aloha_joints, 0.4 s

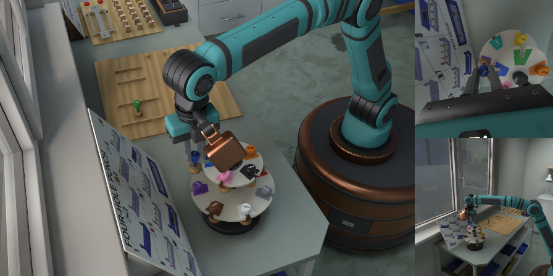R joints -20 25 67 0 89 -74, 850 293 216, 0 0 -100, -100 -8 0, 22. Camera 1050 970 956, -23 -67 -70, -94 35 -2
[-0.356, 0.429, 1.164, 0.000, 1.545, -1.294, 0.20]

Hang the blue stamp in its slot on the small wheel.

[-0.355, 0.426, 1.171, 0.000, 1.542, -1.294, 0.00]
